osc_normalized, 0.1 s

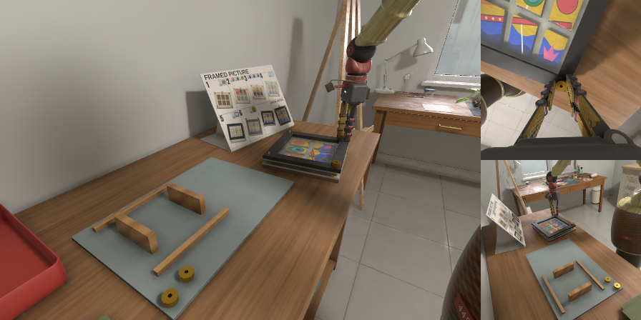R 347 -561 905, 0 0 -100, 23 -97 0, 24. Base. Camera 490 336 1218, 24 -86 -44, -97 -26 -1

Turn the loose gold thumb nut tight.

[-0.001, -0.002, -0.002, 0.002, 0.002, -0.343, 0.73, 0.000, 0.000, 0.000]
